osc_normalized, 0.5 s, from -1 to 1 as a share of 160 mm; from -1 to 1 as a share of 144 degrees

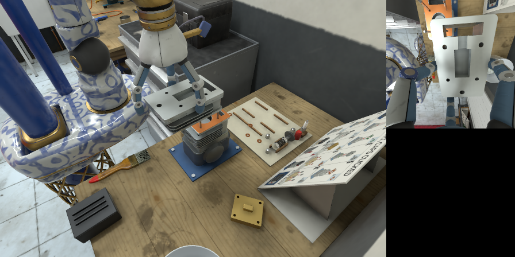R 148 -344 341, 3 1 -100, -54 -84 -3, 106, tips 0 -33 148, 57 50 144, -65 38 147. Base. Camera -11 -678 622, 36 58 -73, 82 -57 -4

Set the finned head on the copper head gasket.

[0.359, 0.236, 0.010, 0.000, -0.005, -0.006, -0.29, 0.000, 0.000, 0.000, 0.000, 0.000, 0.000, 0.000, 0.000, 0.000, 0.000, 0.000, 0.000]
